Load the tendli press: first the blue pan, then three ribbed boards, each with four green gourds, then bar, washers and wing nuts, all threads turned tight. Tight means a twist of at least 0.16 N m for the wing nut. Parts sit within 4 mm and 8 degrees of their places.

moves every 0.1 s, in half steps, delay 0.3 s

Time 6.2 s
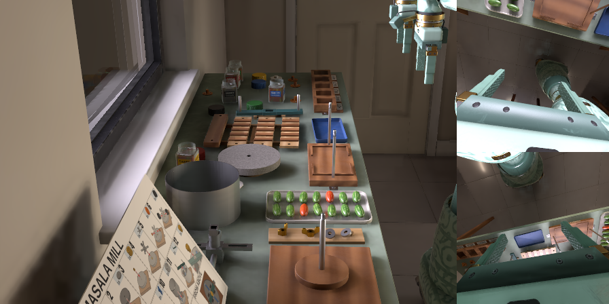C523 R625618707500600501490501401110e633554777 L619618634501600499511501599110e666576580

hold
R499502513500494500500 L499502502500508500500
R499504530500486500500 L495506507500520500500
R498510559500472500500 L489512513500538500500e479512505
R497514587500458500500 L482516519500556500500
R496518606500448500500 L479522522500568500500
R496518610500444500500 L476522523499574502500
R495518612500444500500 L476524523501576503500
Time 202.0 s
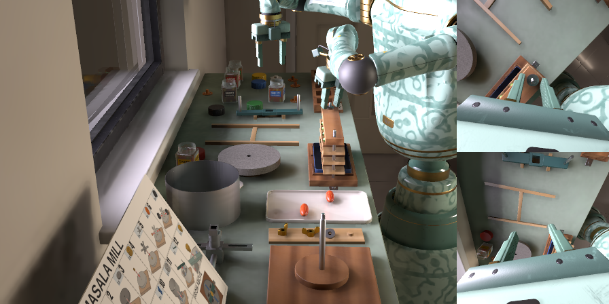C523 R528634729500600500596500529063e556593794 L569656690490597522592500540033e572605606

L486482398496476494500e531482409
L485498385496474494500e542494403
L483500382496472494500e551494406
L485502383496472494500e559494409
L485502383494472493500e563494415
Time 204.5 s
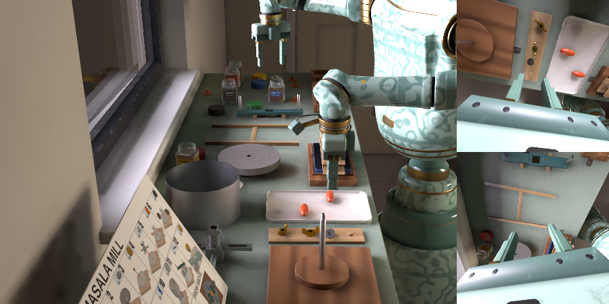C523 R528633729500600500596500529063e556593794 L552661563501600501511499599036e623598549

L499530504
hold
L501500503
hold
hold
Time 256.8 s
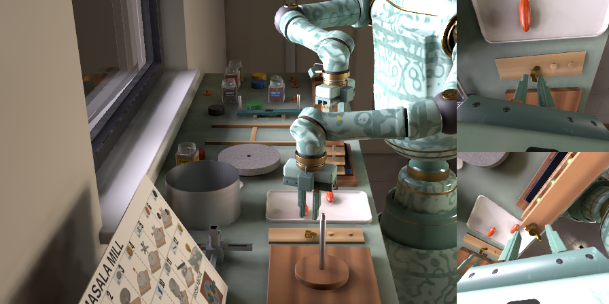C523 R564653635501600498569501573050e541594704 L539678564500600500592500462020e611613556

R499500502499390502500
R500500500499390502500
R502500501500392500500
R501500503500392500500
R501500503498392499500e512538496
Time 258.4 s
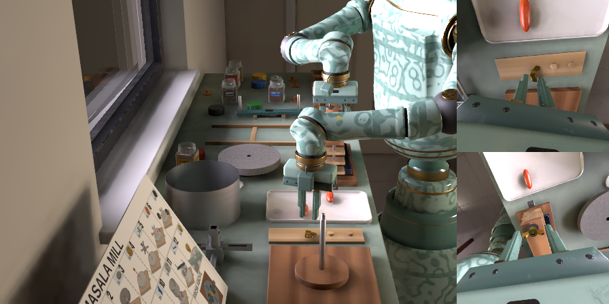C523 R564653635501600502401501517049e545613702 L539678564500600500592500462020e611613556

R502500501500544500500
R502500501500584500500e490478505
R502500501501606498500
R502500501501610498500
R502500501503612499500
R502498501503610499500e492468503
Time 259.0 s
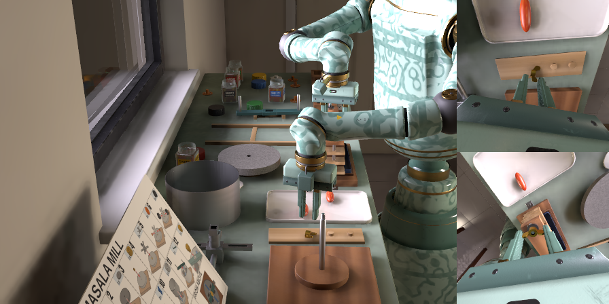C523 R564654635501600501411501546041e544611703 L539678564500600500592500462020e611613556

R501498498501610498500
R501498498500610500500
R501498498502610501500
R501498498503610499500
R501498498501610498500
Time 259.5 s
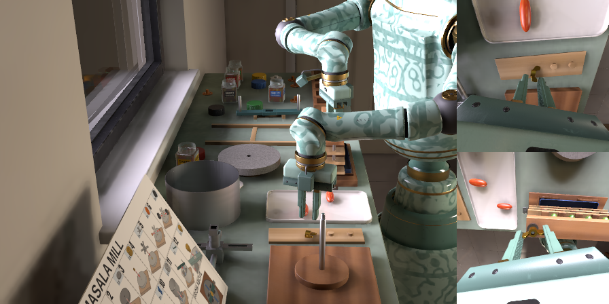C523 R564654635502600499490501599041e541602704 L539678564500600500592500462020e611613556

R501498498501610498500e501466496
R501498498503610499500
R501498498503610499500
R501498498501610498500
R501498498500604500500
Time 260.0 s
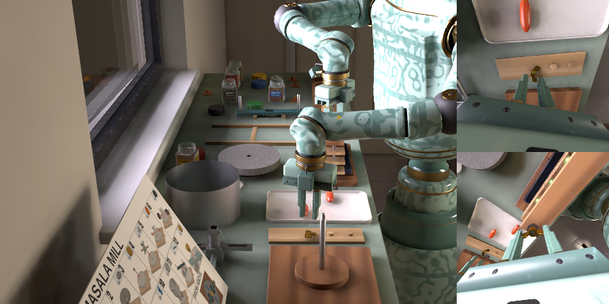C523 R564654635501600498578501563041e541592704 L539678564500600500592500462020e611613556

R501498498500566500500
R501498498500526500510
R501498498500504500509
hold
hold
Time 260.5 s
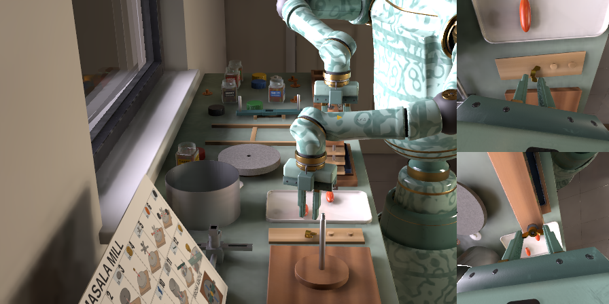C523 R564654635499600498598501480041e542582703 L539678564500600500592500462020e611613556

R502498501500492500500
R502500501500456500500
R500500500500418500500
R500500500498396499500
R499498502497392501500
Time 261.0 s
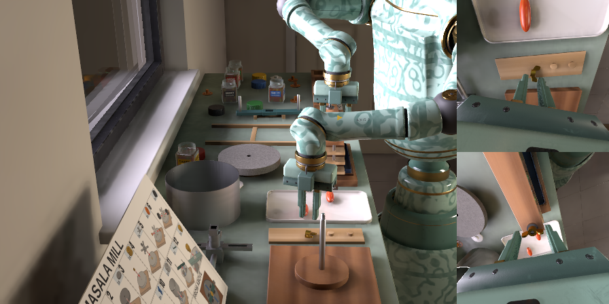C523 R564654635499600498598501480050e542582702 L539678564500600500592500462020e611613556

R501500503499390502500
R502500501499392502500
R502500501499392502500e502544501
R502500501499392502500
R502500501500392500500
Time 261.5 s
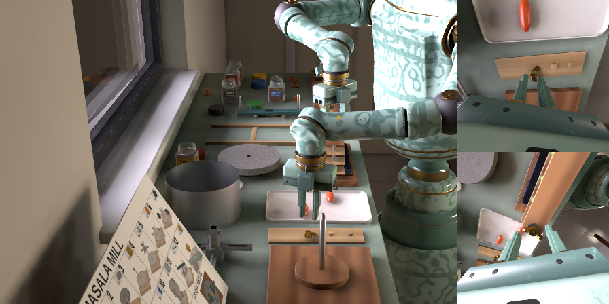C523 R564654635501600498584501554050e541591704 L539678564500600500592500462020e611613556

R502500501500392500500
R500498500497392501500
R499498502497392501500
R501500503499392502500e508540495
R502500501500392500500
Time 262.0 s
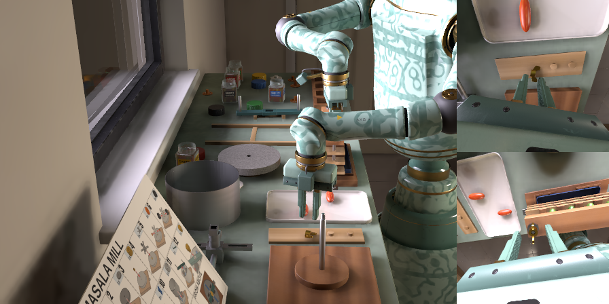C523 R564654635502600500492500600050e542601704 L539678564500600500592500462020e611613556

R502500501500392500500
R499500502497398501500
R501500503497434501500
hold
hold
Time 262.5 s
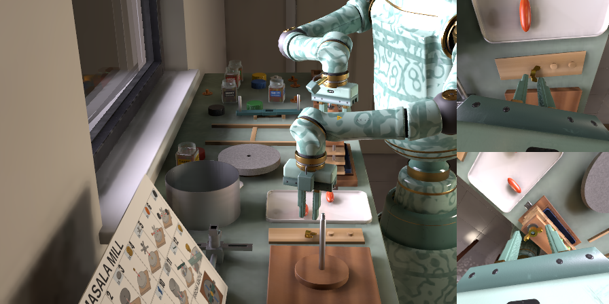C523 R564654635502600502413501549050e544610703 L539678564500600500592500462020e611613556

hold
R500500500500500500483
hold
hold
hold
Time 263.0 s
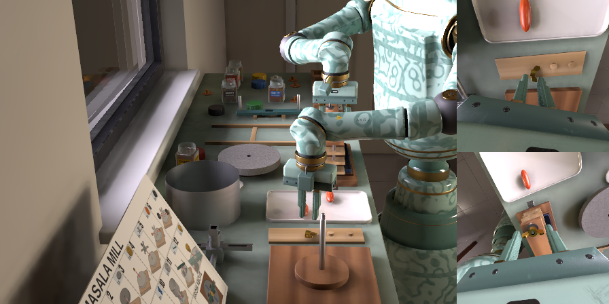C523 R564654635501600501402501522050e545613703 L539678564500600500592500462020e611613556

R500500500500524500491
R500500500500566500500
R500498500503598499500e492472503
R500498500503610499500
R501498498500612500500
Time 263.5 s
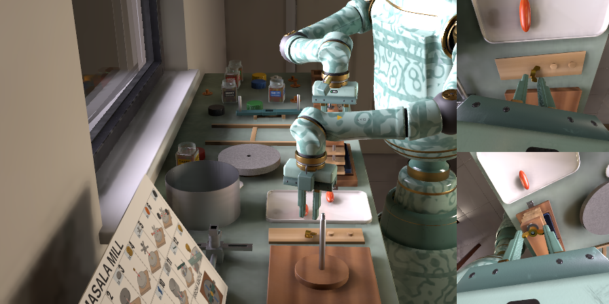C523 R564654635501600501406501533041e544612703 L539678564500600500592500462020e611613556

R501498498500612500500
R501498498503610499500
R501498498503610499500e495470502
R501498498500610500500
R501498498502610501500
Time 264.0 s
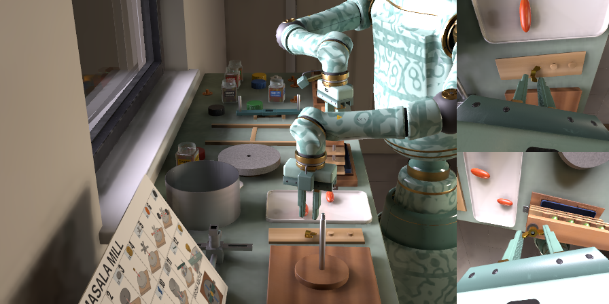C523 R564654635502600499476501597041e542604704 L539678564500600500592500462020e611613556

R501498498503610499500
R501498498501610498500
R501498498501610498500
R501498498503610499500
R501498498503610499500
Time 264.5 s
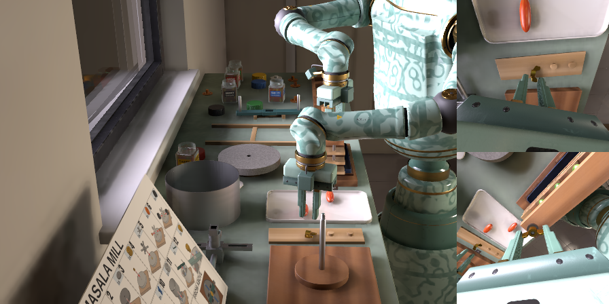C523 R564654635501600498568501573041e541595704 L539678564500600500592500462020e611613556

R501498498500610500500
R501498498500588500500
R501498498500544500500
R501498498500512500510
R501498498500500500509
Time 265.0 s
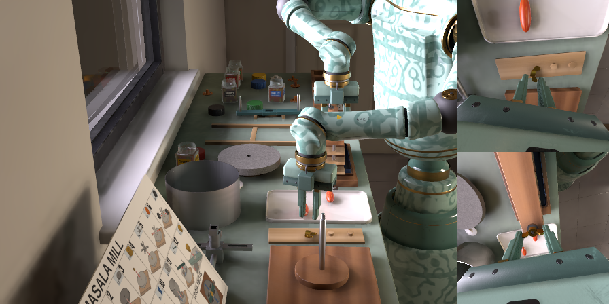C523 R564654635499600498599501484041e542583703 L539678564500600500592500462020e611613556

hold
hold
R502498501498476499500
R502500501498434499500
R502500501500404500500
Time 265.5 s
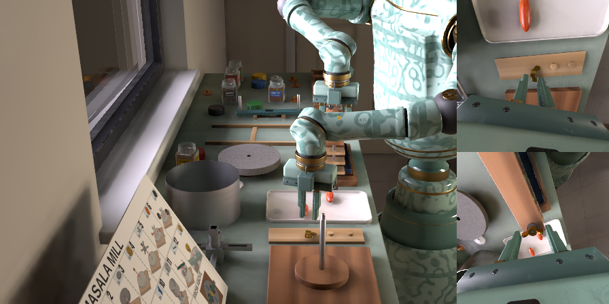C523 R564654635499600499596501473050e543581702 L539678564500600500592500462020e611613556

R500500500499394502500
R500500500499392502500e493548506
R501500503499390502500
R501500503499392502500
R502498501499392502500
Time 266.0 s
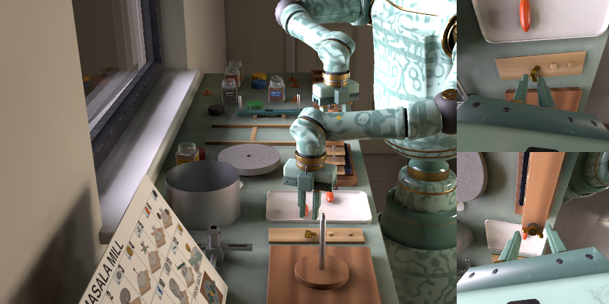C523 R564654635500600498591501541050e541587704 L539678564500600500592500462020e611613556

R502500501500392500500
R502500501500392500500
R499500502498392499500
R501500503497392501500
R501500503497392501500e510540497
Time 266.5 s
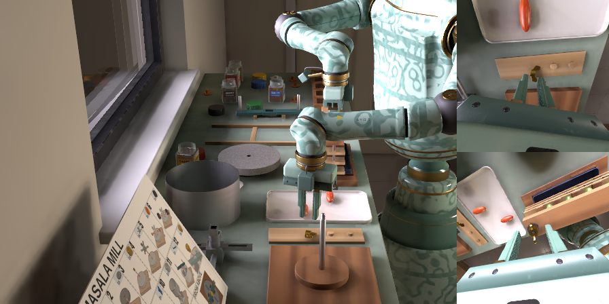C523 R564654635502600499517501599050e541598704 L539678564500600500592500462020e611613556

R502500501499392502500
R500500500499392502500
R502500501499392502500
R499500502500414500500
R502498501500456500500
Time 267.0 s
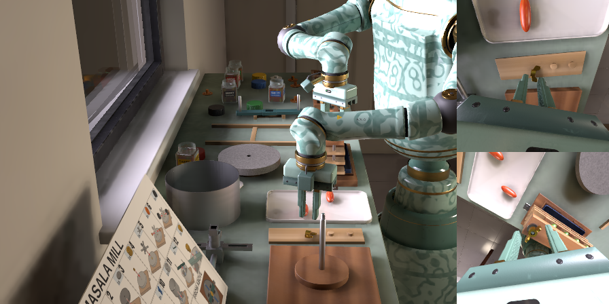C523 R564654635502600501427501569050e543608704 L539678564500600500592500462020e611613556

R502498501
hold
hold
R500500500500500500483
hold
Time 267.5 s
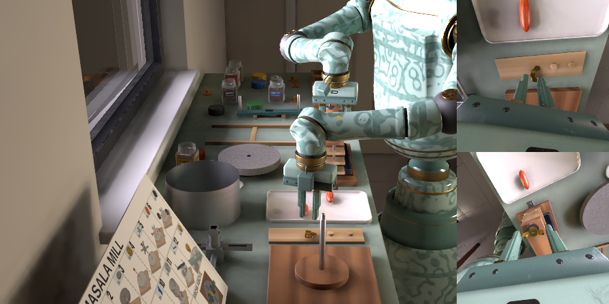C523 R564654635501600502404501527050e544612703 L539678564500600500592500462020e611613556

hold
hold
R500500500500524500500e499502502
R500500500500566500491
R500500500500598500500
R500500500500610500500
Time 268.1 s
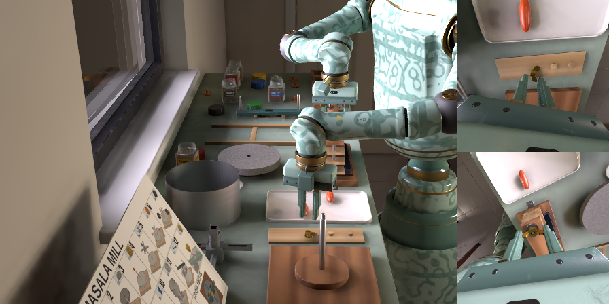C523 R564654635501600502404501527041e544612703 L539678564500600500592500462020e611613556

R500500500501612498500
R500498500501610498500e492470503
R501498498501610498500
R501498498502610501500
R501498498502610501500
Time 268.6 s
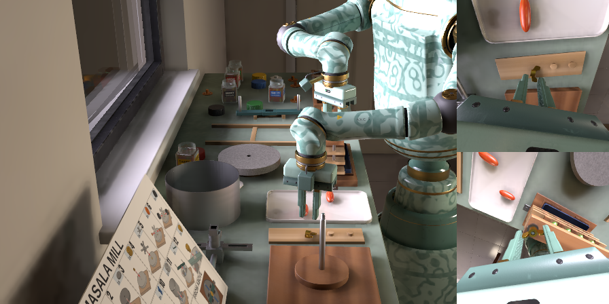C523 R564654635502600500453501588041e542605704 L539678564500600500592500462020e611613556

R501498498501610498500
R501498498501612498500
R501498498501612498500e501464496
R501498498503610499500
R501498498503610499500
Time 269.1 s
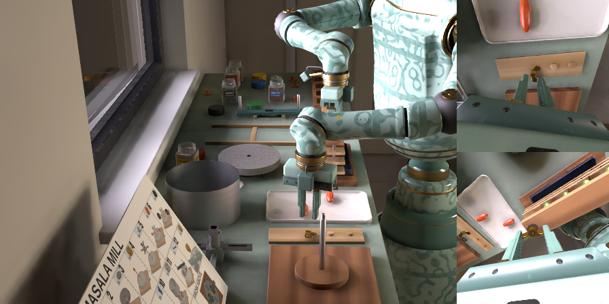C523 R564654635501600498548501588041e541596705 L539678564500600500592500462020e611613556

R501498498501610498500
R501498498501610498500
R501498498501586498500
R501498498500544500500
R501498498500514500510
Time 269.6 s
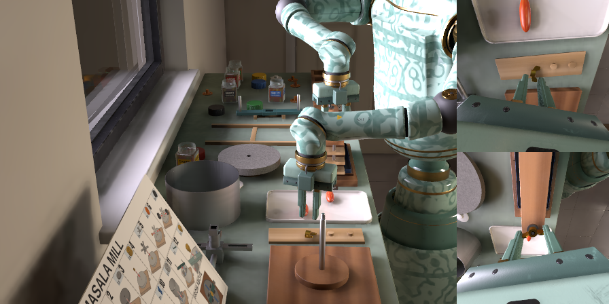C523 R564654635499600498600501507041e542585703 L539678564500600500592500462020e611613556

R501498498498502499509
hold
R502500501500498500500
R502498501500474500500
R502500501500434500500
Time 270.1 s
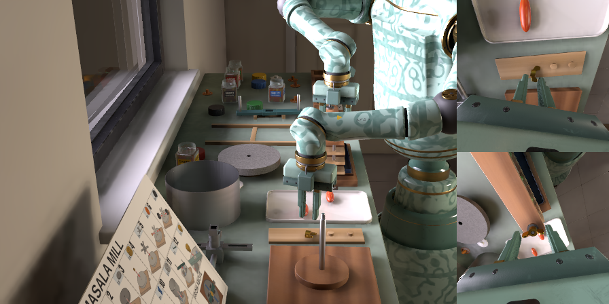C523 R564654635499600498595501467050e543581702 L539678564500600500592500462020e611613556

R500500500499404502500
R499500502499394502500
R502498501499392502500
R502500501500390500500
R502500501500392500500
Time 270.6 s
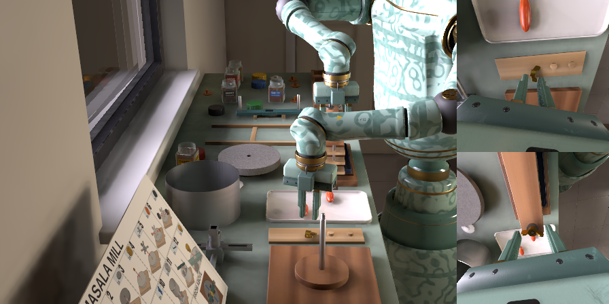C523 R564654635499600498600501507050e542585703 L539678564500600500592500462020e611613556

R501500503499392502500e499546504
R499500502497392501500
R500500500497392501500
R500500500499392502500
R502500501499392502500
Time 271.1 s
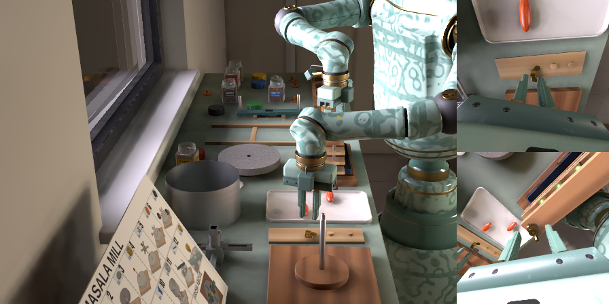C523 R564654635501600499549501587050e541596704 L539678564500600500592500462020e611613556

R502498501500392500500
R501500503500392500500
R502500501497392501500e510540495
R502500501497392501500
R502500501499414502500
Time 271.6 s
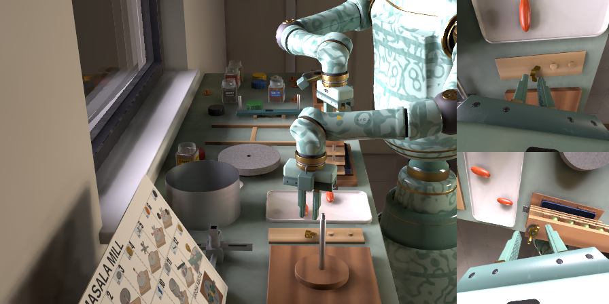C523 R564654635502600500455501589050e542605704 L539678564500600500592500462020e611613556

R499500502500456500500
hold
R500498500
hold
R502498501500502500483
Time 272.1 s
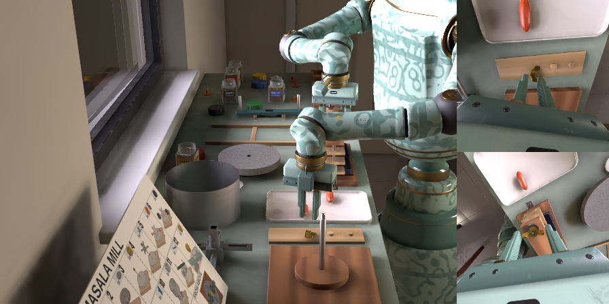C523 R564654635502600501405501532050e544612703 L539678564500600500592500462020e611613556

hold
hold
hold
R500500500500524500491
R502500501500566500500
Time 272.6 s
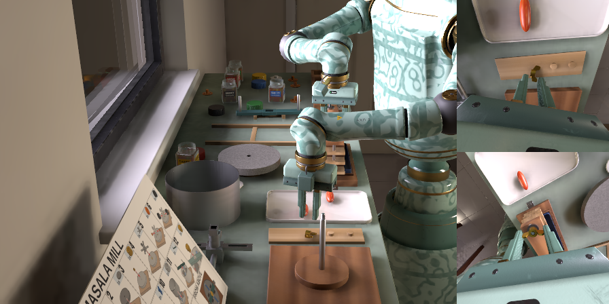C523 R564654635502600501405501532041e544612703 L539678564500600500592500462020e611613556

R502500501502598501500e492472505
R502500501502608501500
R502500501503610499500
R502498501503610499500
R503498499503610499500e495468502
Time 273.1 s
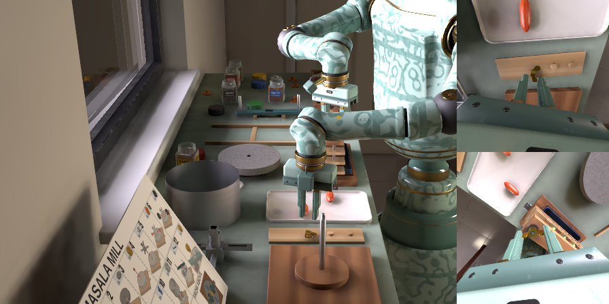C523 R564654635502600500426501567041e543609703 L539678564500600500592500462020e611613556

R501498498502610501500
R501498498502610501500
R501498498501610498500
R501498498501610498500
R501498498501612498500
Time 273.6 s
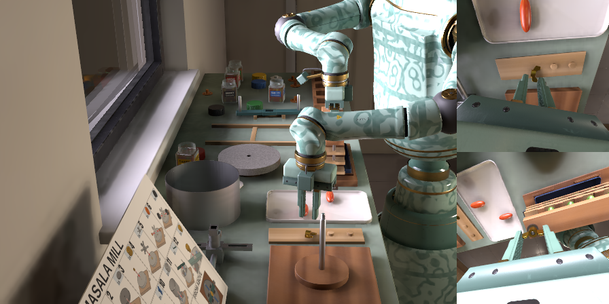C523 R564654635502600498515501599041e541600705 L539678564500600500592500462020e611613556

R501498496503610499500
R501498496503610499500
R501498496501610498500e507462492
R501498496500610500500
R501498496500586500500
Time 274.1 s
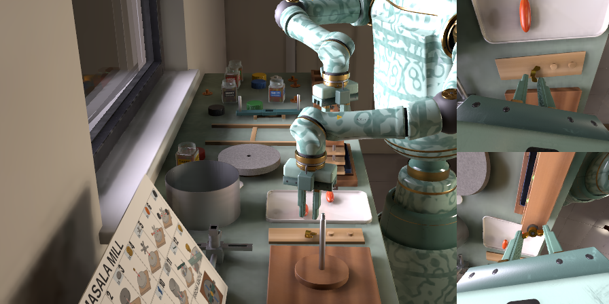C523 R564654635500600498595501532041e541589704 L539678564500600500592500462020e611613556

R500498496498544499500
R500498496498512499510
R500498496498502499509
hold
hold
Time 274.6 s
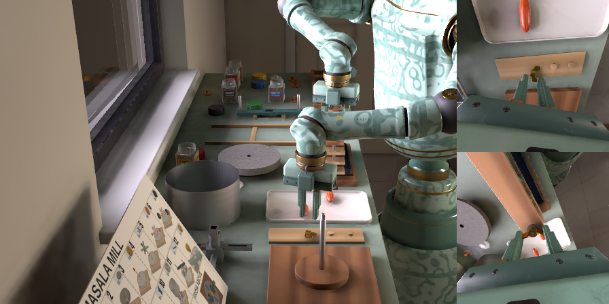C523 R564654635498600499593501464041e543580702 L539678564500600500592500462020e611613556

R501498503500476500500
R502498501500434500500
R502500501499402502500
R501500503499392502500
R501500503499392502500
